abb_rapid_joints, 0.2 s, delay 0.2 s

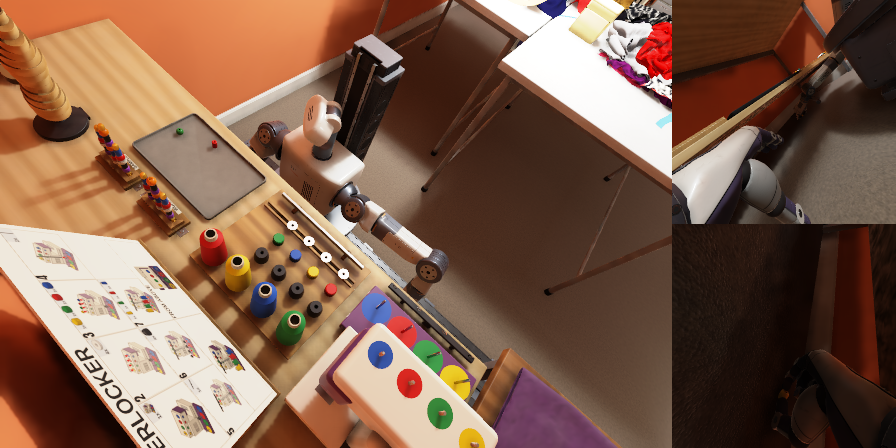R joints 23 16 -41 70 -9 -27 -20, 659 -142 3, 63 -41 -65, 54 84 0, 3, tips 17 32 107, 19 58 108, 6 43 69, -10 41 61, -22 40 55. L joints 39 97 -110 96 28 60 17, 259 428 119, 34 -43 -84, -51 66 -54, 96, tips 15 12 123, 21 -106 124, 4 -106 125, -13 -107 122, -28 -104 102. Torso joints 15. Base. Camera 790 448 1550, -50 -19 -85, -65 73 22
T_ROB_R: MoveAbsJ [23.1,15.6,-40.7,69.8,-9.1,-27.5,-20.0], vmax, fine, tool0;
T_ROB_R: g_MoveTo 3.4;
T_ROB_R: Set_thumb [17.3,32.3,106.6];
T_ROB_R: Set_index [18.8,58.0,108.0];
T_ROB_R: Set_middle [6.3,43.3,68.6];
T_ROB_R: Set_ring [-9.6,40.9,61.1];
T_ROB_R: Set_little [-21.6,40.4,55.3];
T_ROB_L: MoveAbsJ [38.8,97.0,-110.3,95.6,28.0,60.1,17.2], vmax, fine, tool0;
T_ROB_L: g_MoveTo 96.0;
T_ROB_L: Set_thumb [15.0,12.0,123.1];
T_ROB_L: Set_index [21.1,-105.7,124.2];
T_ROB_L: Set_middle [4.0,-106.2,125.3];
T_ROB_L: Set_ring [-12.5,-106.9,121.5];
T_ROB_L: Set_little [-28.1,-104.4,102.2];
Set_torso [15.4];
Set_base [0.0,0.0,0.0];

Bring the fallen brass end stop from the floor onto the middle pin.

T_ROB_R: MoveAbsJ [17.4,15.8,-39.7,78.8,-13.0,-32.3,-19.1], vmax, fine, tool0;
T_ROB_R: g_MoveTo 1.0;
T_ROB_R: Set_thumb [17.8,32.9,105.2];
T_ROB_R: Set_index [19.2,55.3,106.8];
T_ROB_R: Set_middle [6.3,43.3,69.1];
T_ROB_R: Set_ring [-9.8,40.6,61.3];
T_ROB_R: Set_little [-21.4,39.9,55.4];
Set_base [0.0,0.1,0.0];
